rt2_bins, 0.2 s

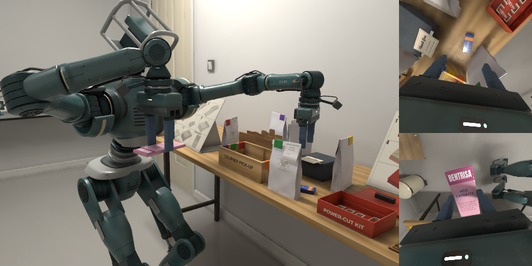R 439 -258 254, 0 0 -100, -100 5 0, 53. L 592 274 177, 0 0 -100, 9 -100 0, 83. Base. Camera 948 -711 435, -63 74 -22, 76 65 0

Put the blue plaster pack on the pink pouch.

0 128 128 128 128 128 128 134 131 130 99 128 128 126 62 128 128 128
